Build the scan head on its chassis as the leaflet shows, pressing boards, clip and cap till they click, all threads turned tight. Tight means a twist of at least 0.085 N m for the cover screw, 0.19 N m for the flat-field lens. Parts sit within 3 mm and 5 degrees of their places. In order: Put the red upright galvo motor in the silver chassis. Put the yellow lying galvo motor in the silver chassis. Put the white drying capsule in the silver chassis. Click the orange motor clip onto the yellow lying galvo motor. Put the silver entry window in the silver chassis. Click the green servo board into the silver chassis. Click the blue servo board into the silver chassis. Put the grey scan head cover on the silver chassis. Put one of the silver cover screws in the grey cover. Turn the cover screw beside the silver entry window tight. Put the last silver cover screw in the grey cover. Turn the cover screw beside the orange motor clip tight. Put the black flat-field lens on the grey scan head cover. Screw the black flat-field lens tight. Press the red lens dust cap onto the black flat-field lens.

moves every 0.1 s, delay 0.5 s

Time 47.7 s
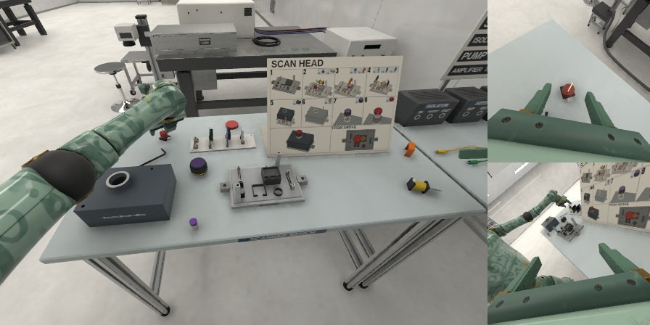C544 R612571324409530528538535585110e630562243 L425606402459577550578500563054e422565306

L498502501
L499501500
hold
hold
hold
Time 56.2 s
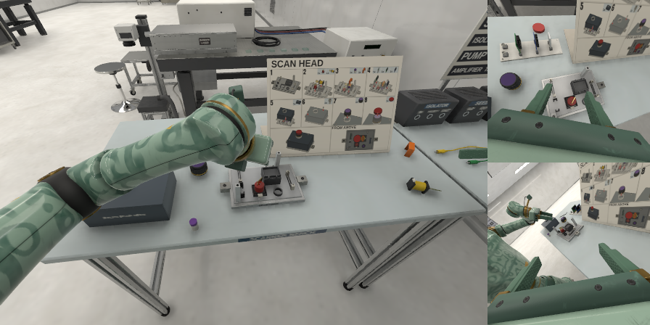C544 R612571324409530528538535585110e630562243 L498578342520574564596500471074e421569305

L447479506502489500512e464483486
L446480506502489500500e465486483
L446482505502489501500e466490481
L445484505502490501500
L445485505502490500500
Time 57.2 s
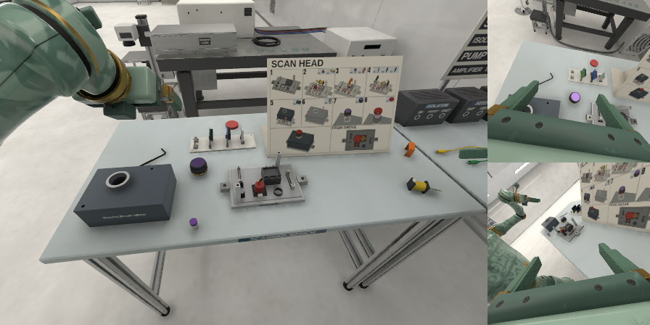C544 R612571324409530528538535585110e630562243 L443553348495568573600499507110e385552291

L459495503501494501500
L468498503501496501500
L477500502501497500500
L486502501501498500500
L493503500
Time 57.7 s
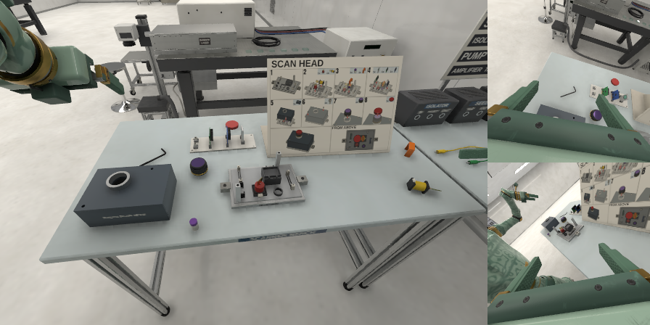C544 R612571324409530529538535585110e631562243 L414547351483566574597500523110e373552278

hold
hold
hold
R500497499 L500497499
R500490499e500490499 L500490498e499487497
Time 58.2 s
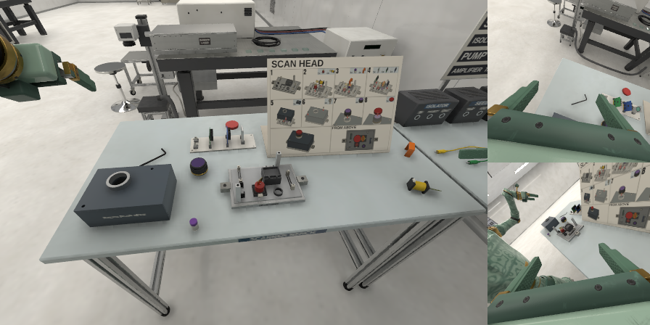C544 R612571324409530528538535585110e630562243 L403548352479564574596500528110e369553271

R500481498e499480499 L500481498e499476494
R500474498501500500500e498475500 L500473497501500500500e500471494
R499473499e498474501 L500472498e501472496
R500476500e498476501 L500476500e501474497
R500479501e498478501 L500480501e501477497
R500483500e497480502 L500483501e501479497
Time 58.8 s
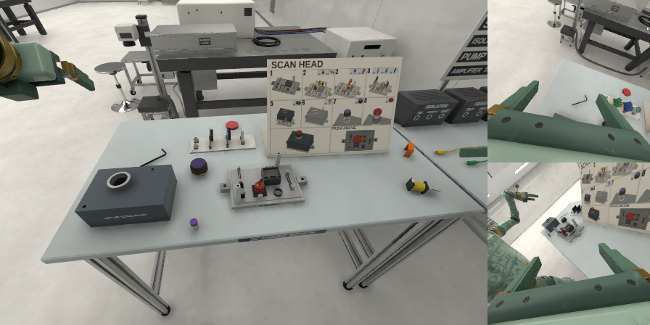C544 R612570325409530528538535585110e631561244 L403547353479564574596500528110e369551271

R500489500e497481502 L500489501e500481495
R500496500499500500500 L500496500499500500500
hold
hold
hold
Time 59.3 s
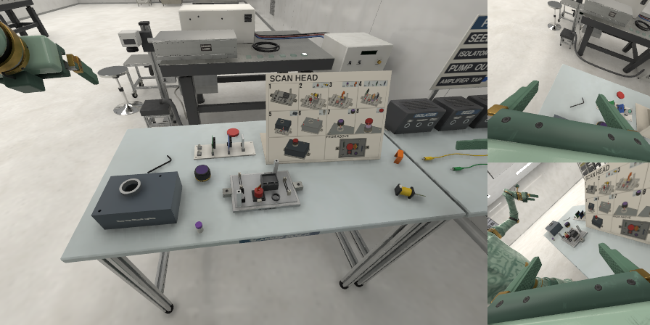C544 R612570330409530529538535586110e630561250 L403546357479564574596500528110e370549274

hold
hold
R499499501
R499500503501501501500 L500500500
R498499505501502501500
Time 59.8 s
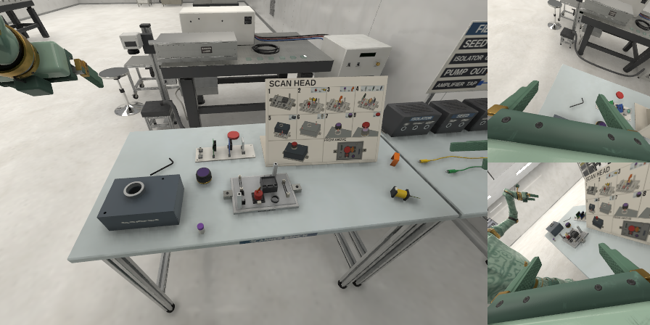C544 R612572331409530528538536585110e629561251 L403548359479565573596500528110e370549274

R497498507502503501500
R496498510502504502500
R495497513502505503500
R494496516503506503500e499502500
R494495518503508504500e500502500
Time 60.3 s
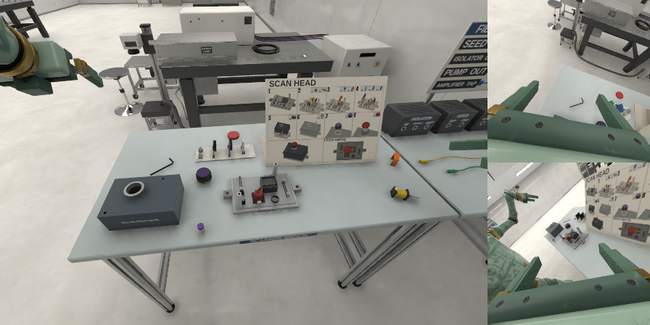C544 R612572332409529530539535585110e629561251 L403548359479565573596500528110e370549275

R495492520503509506500e498505500
R495491522503510508500e498506500
R495489524503512509500e499506500
R497487526502513511500e497508500
R499484526502514513500e497509500
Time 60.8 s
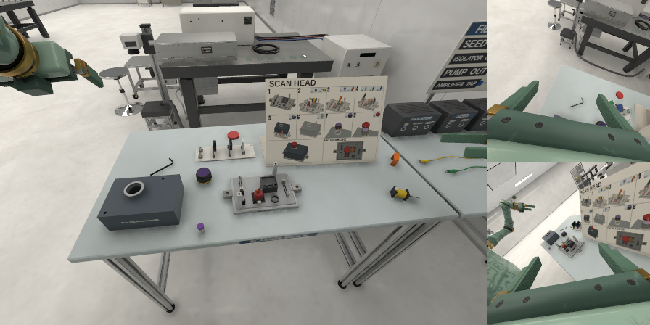C544 R609570340411522540546534582110e628563252 L403548359479565573596500528110e370549275

R501483527501516515500e497510498
R504483528500517518500e497510499
R509482527499517521500e496510499
R513483526497518523500e496511499
R517485524496519526500e496511498
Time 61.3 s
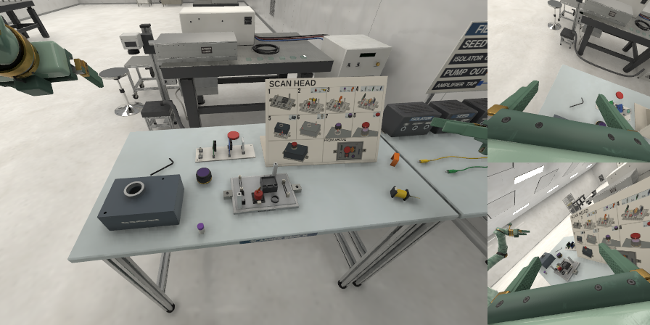C544 R607563353419504559555540573110e627567253 L403548359479565573596500528110e370549275

R522489522495519529500e496512498
R526495520493519531500
R528501517491519533500
R530508513490519534500
R531517509488519536500
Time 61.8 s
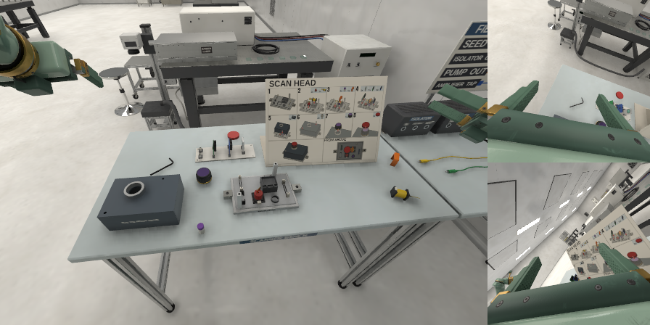C544 R612555368445480581554565553110e625572253 L403548359479565573596500528110e370549275

R531527506487518538500
R527536501486518538500
R523545496484518538500
R517551491482517538500e492514496
R510557490482517543500e491512500
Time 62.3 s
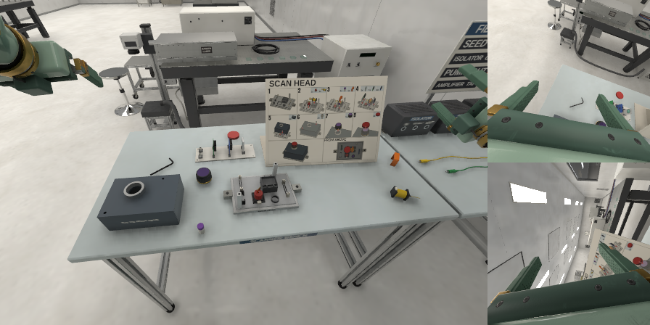C544 R627557376490476597516595525110e622579251 L403548359479565573596500528110e370549275

R503556494484517549500e493505508
R498548500488518551500e496497516
R495541503490520549500e497492520
R493535500490522547500e497489521
R490530497490524544500e497488520
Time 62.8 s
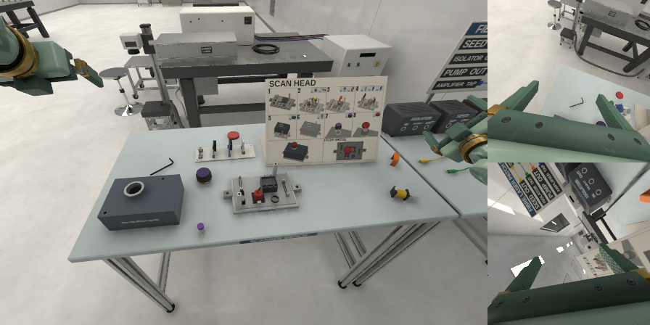C544 R638582374526513596449586502110e619585250 L404548359479565573596500528110e370549275

R488526494490525540500e498487519
R487523492489526536500e497487518
R487519490488527533500e496487518
R487515488488528530500e497486517
R487510486488528527500e498486515
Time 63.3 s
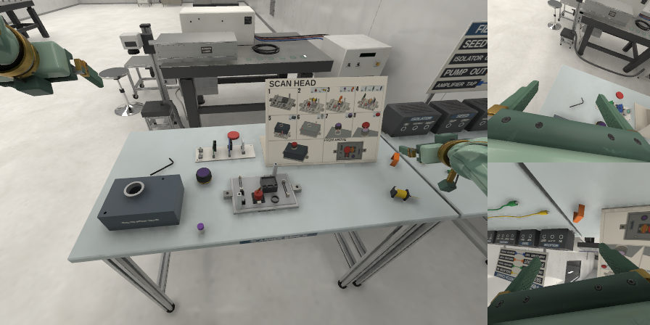C544 R635604374527556578404516522110e616582259 L403548359479565573596500528110e370549275

R488506485488527523500e497486514
R489503485488527520500e497486514
R490500485488526517500e497486513
R492497486489525515500e497486512
R493495486489524512500e497486511
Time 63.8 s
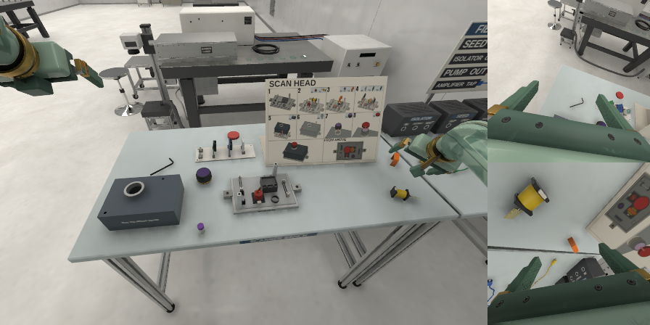C544 R628614369517584552432472568110e615575268 L403548359478565573596500528110e370549275

R494494486490522510500e497487510
R495493487491521508500e498488509
R496491489491519507500e497489508
R497491489491517505500e497490508
R497491490493516504500e498491507
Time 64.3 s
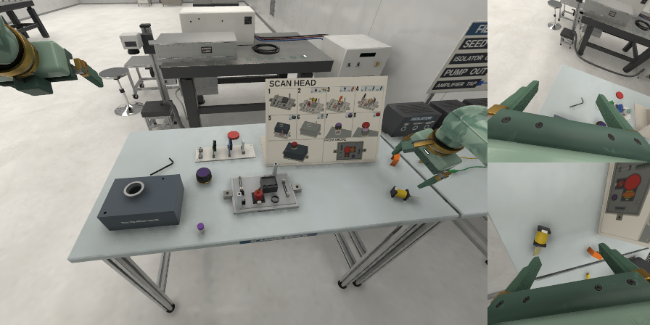C544 R623614361508596526481475595110e614567274 L403548359479565573596500528110e370549275

R498492491494514503500e498491505
R499492492495512502500e499492505
R499493494495510501500e498493504
R500494495496508501500
R500495496497506501500
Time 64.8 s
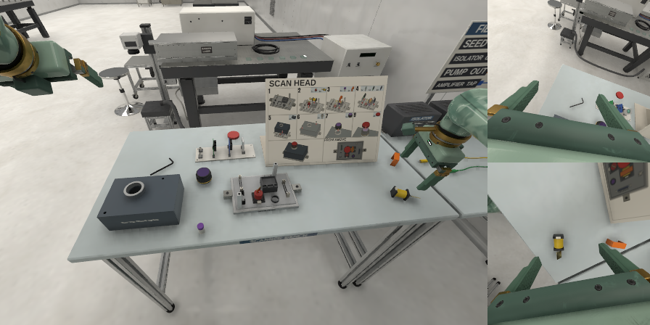C544 R621610355502600509517491598110e613562278 L403548359479565573596500528110e370549274

R500496497498504501500
R499498498499503500500
hold
R500499499500500500500
hold
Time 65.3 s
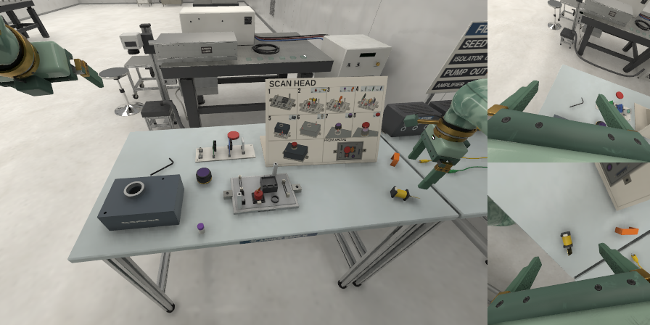C544 R621607352500600501534499594110e612559280 L403548359479565573596500528110e370549275

hold
R500507500500500500485
R500516500500500500461
R500525499
R500529499
R500526499
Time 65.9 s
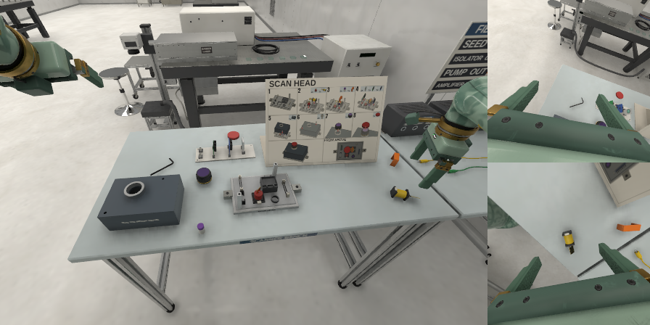C544 R621606352500600500536500593110e612558280 L403548359479565573596500528110e370549275

R500519500
R500512500
R500506499
R500502499
hold
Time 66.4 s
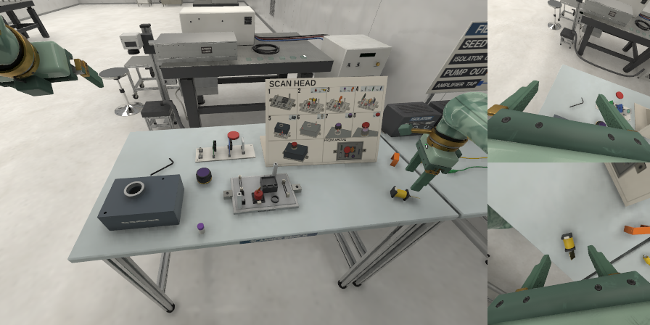C544 R620618352500600500537500593071e610563280 L403548359479565573596500528110e370549275

R500500500
hold
hold
hold
hold
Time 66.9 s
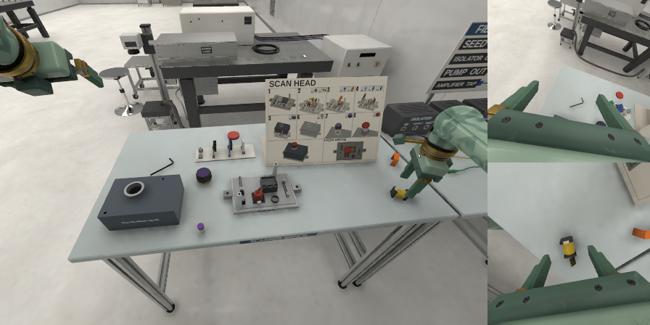C544 R621622352500600500537500593071e610565280 L403548359479565573596500528110e370549275

hold
R500499499
hold
R500499499
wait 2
R500505499500499500494
R501510498500498500485
R500516498500498500500
R500519499
R500518499500499500500
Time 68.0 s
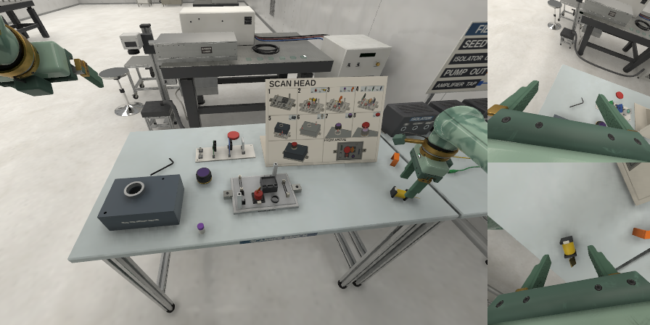C544 R621622351500600500537500593071e610565280 L403548359479565573596500528110e370549275

R500513499
R500507500
R500504500
hold
hold
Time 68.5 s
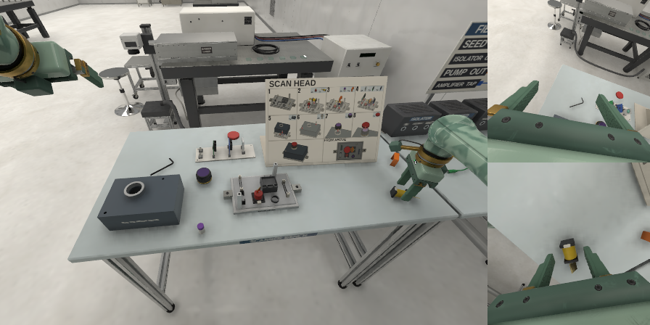C544 R621630351500600500534500594056e608568280 L403548359479565573596500528110e370549275

hold
R501500499
hold
hold
hold
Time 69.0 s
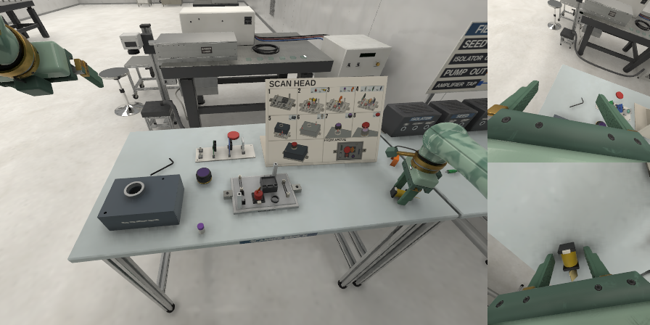C544 R621633351500600500534500594056e607569281 L403548359479565573596500528110e370549275

R500499500500500500460
R500499500500500500460
R499499499500500500460
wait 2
R500500500
R500500500500500500464
hold
R500495500500498500500
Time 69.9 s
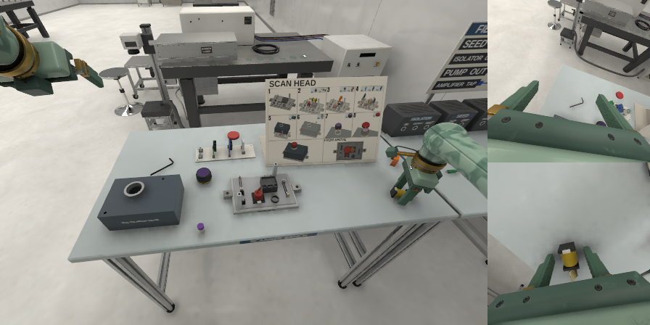C544 R621633351500600500534500594056e607569280 L403548359479565573596500528110e370549275

R499488500500496500500
R492479501500488500500
R479472501500477500500
R467471502500467500500
R459477502500461501500
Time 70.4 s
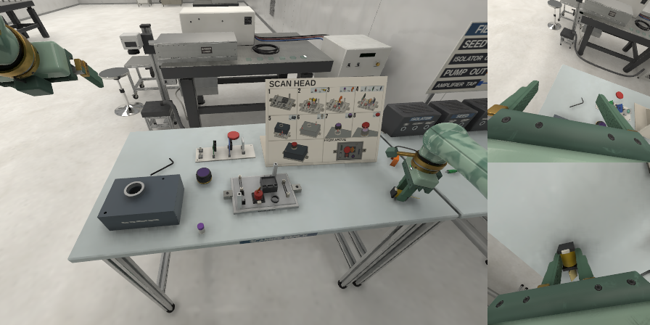C544 R621633351500600500533500594025e607569280 L403548359479565573596500528110e370549275

R454484503499457501500
R454489503499456501500
R456491503500457501500
R457493502500457501500
R459494502500457500500
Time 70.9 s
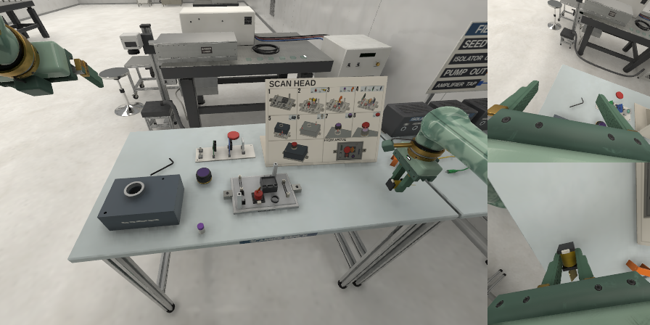C544 R608620352501600501487500599025e610567279 L403548359479565573596500528110e370549275

R460495502500457500500
R460496502500457501500
R460497502499457501500
R461498502499457500500
R461498502500457500500
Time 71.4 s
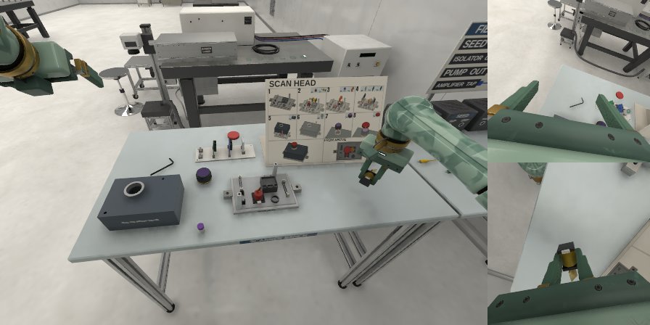C544 R585616353500600500419500558025e604569283 L403548359478565573596500528110e370549275

R461498502500458501500
R460498502500458501500
R459499502501457501500
R458500502501457501500
R456500502500457500500
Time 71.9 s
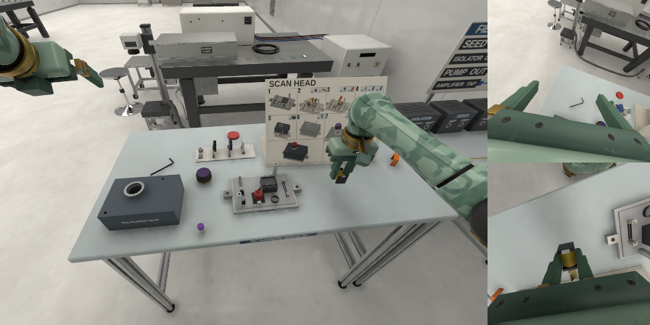C544 R564615355501600500402500481025e593571289 L403548359478565573596500528110e370549275

R454500502500457500500
R455501502501460500500
R457503502501464501500
R464504502501471501500
R472504502501479500500
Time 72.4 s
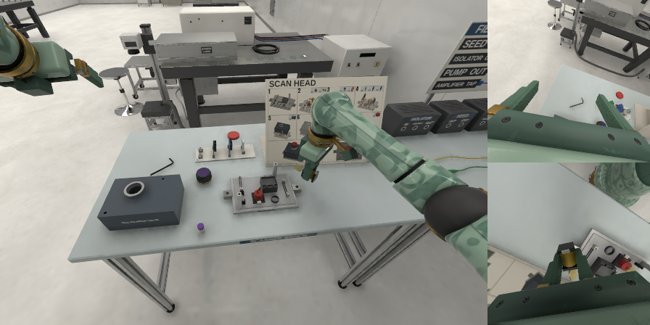C544 R541615356500600500446500416025e578572295 L403548359478565573596500528110e370549275

R482504501500486500500
R490503500500492500500
R496502500
R499500499500499501500
R500499499
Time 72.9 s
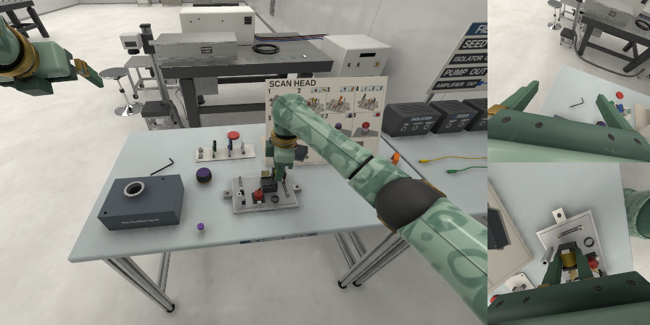C544 R520617357500600500503500400025e561572298 L404548359478565573596500528110e370549275

hold
R500500500
hold
hold
hold
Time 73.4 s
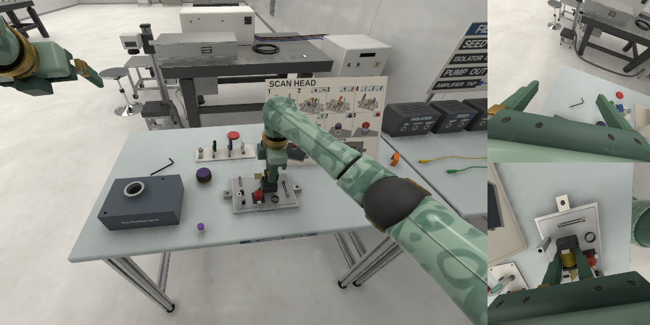C544 R517618357500600500511500401025e559572298 L403548359479565573596500528110e370549275

R499500499501500499500
R498502499
R498504499501499499500
R500505499
R500505499
R500503499
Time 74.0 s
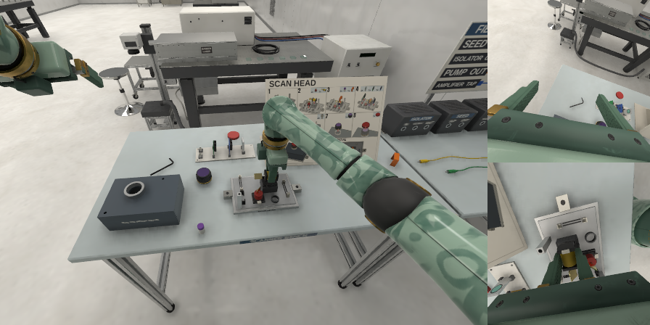C544 R517619358500600500511500401025e559572298 L403548359479565573596500528110e370549275

hold
R501501500
R501500500
hold
hold
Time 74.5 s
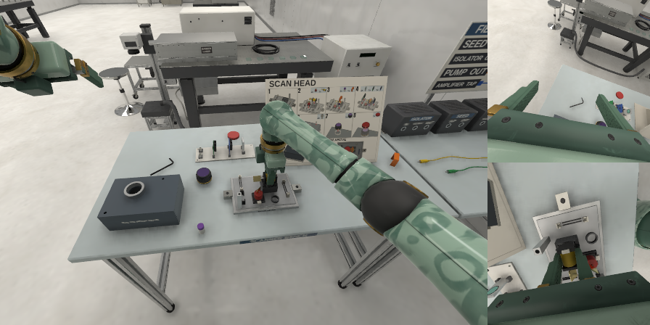C544 R517621357501600501512501401025e558574298 L403548359479565573596500528110e370549275

R501500499
R501502499
hold
R501501500
hold
hold
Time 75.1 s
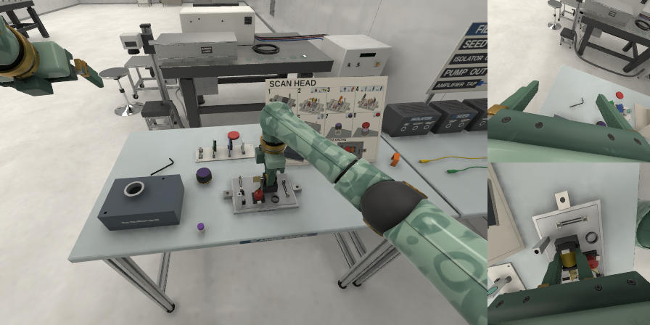C544 R517622357501600501512501401025e558574298 L404548359479565573596500528110e370549275

R501502500500500500512
hold
hold
hold
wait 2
R501495499
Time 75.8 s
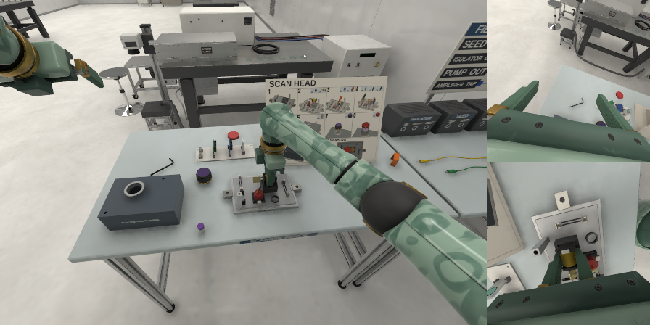C544 R517622358500600501512501401038e558574298 L404548359479565573596500528110e370549275

R501487499500500499500
R499478498500496498500
R496476494500491497506
R491479487502483494500
R488486481503477491503
R486491478503473490500
R485494479504472490503e496506498
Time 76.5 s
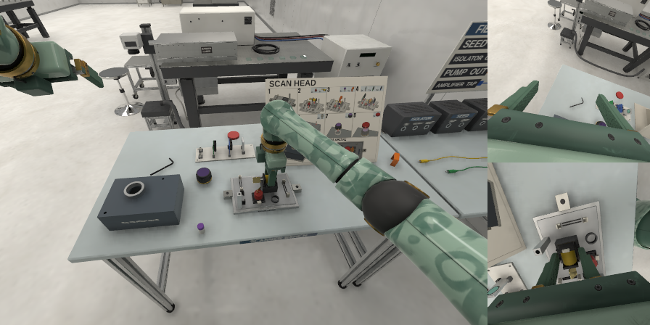C544 R517618357501600501512501401037e558572298 L403548359479565573596500528110e370549274

R485496480506472491500e500503499
R486497481506472491503e504499500
R486498483507472492500
R486499484508471493503
R485499484509472494500
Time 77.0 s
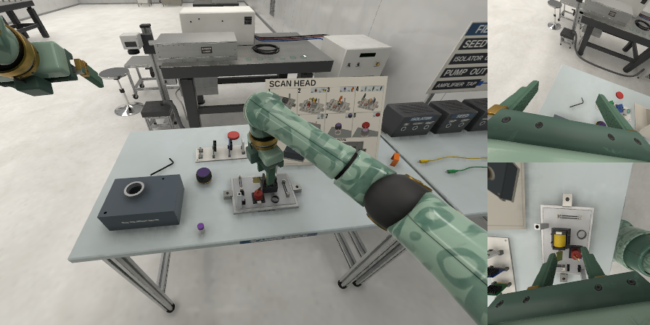C544 R511610349514599509549501413050e558572299 L403548359479565573596500528110e370549275

R484499484509472495503
R483500484510472497500
R483501485510472498503
R483501485511472499500
R482501484511472500500
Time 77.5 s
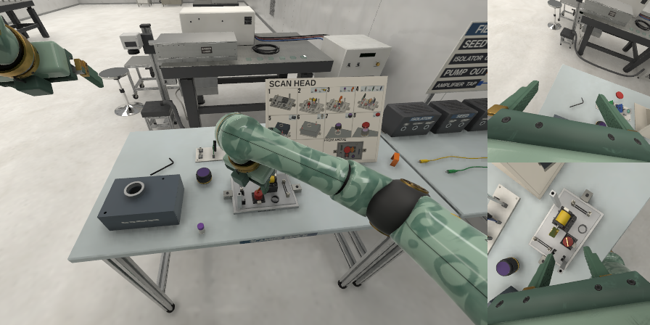C544 R504609340518593532587501450056e560575297 L404548359479565573596500528110e370549275

R481502484511472501500
R480503484511472502500
R479505483511471504500
R478507483510471505500
R477509483509472506500
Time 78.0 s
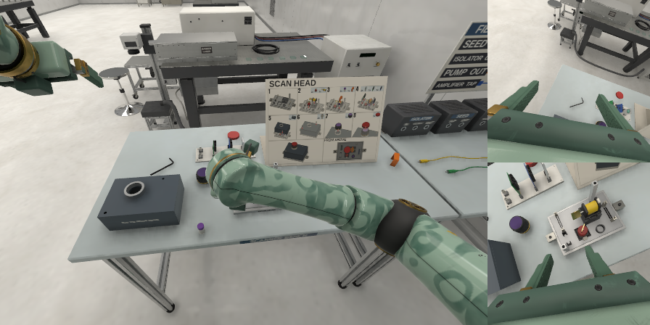C544 R494609331499584555600501500062e564584293 L403548359479565573596500528110e370549275

R477512484509473506500
R479514488508475507500
R483515492506479507500
R488514496504484505500
R492513499502488504500
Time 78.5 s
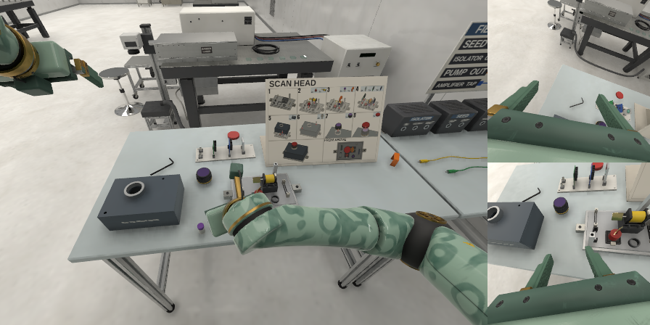C544 R483612323464571561586500551062e575586289 L403548359479565573596500528110e370549275

R495509501501492503500
R498504501501496502500
R500502500
R500501500
R500500500499500500500
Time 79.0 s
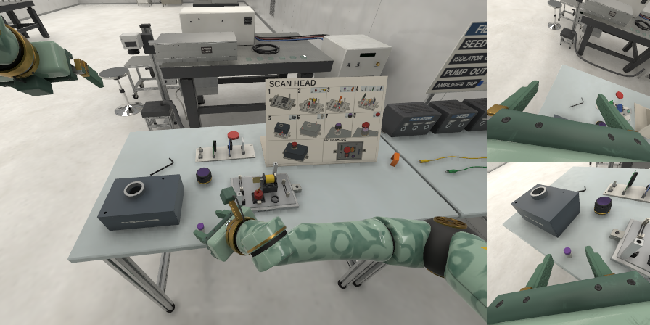C544 R473619318436559549561499580062e581585288 L403548359479565573596500528110e370549275

hold
hold
hold
R497504502500500500493
R494508504500500500485
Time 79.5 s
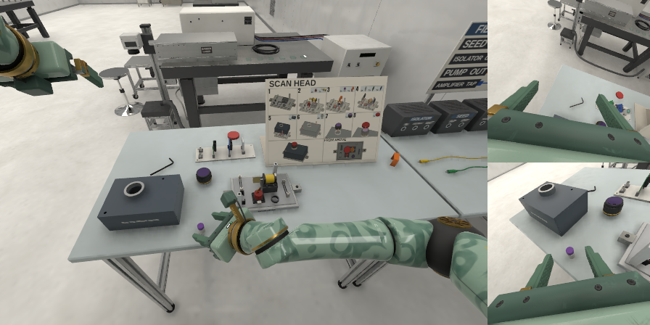C544 R472622318432557546556500583062e581585287 L403548359479565573596500528110e370549275

R490512506
R489513507
R490512506
R493509505
R496505503
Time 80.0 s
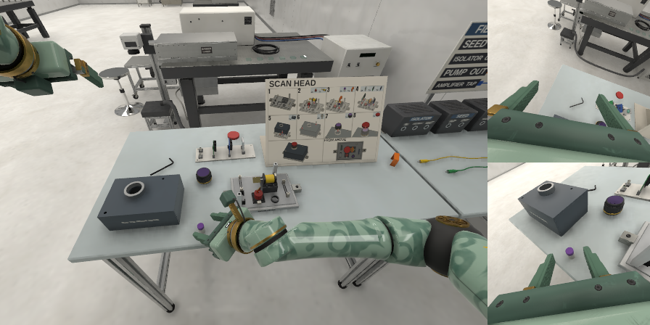C544 R471623319432558545556500583047e580586288 L403548359479565573596500528110e370549275

R498503501
R499501500
R499500500
hold
hold
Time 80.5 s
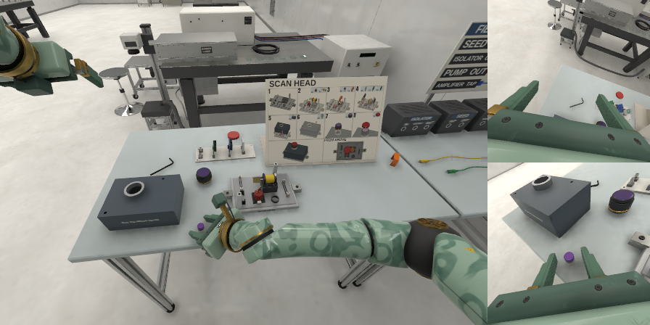C544 R466629322432558546556500583047e575588288 L403548359479565573596500528110e370549275

hold
R500499499500500500460
R500499499500500500460
R500500500500500500468
hold
R501496500
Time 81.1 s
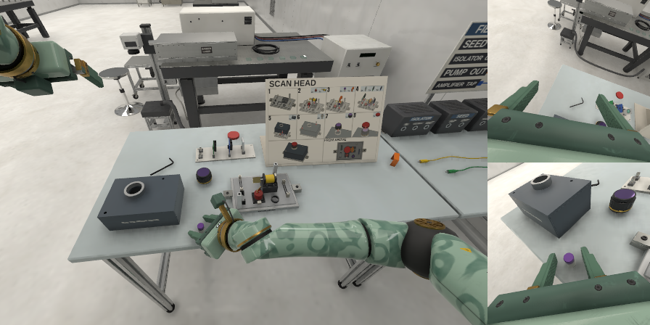C544 R466629322432558546556500583047e574588288 L404548359479565573596500528110e370549275

R501489499500501500500e502499500
R506482498500503500500e506499499
R516477497501506500500
R529477498501510500500
R541481501500514500500
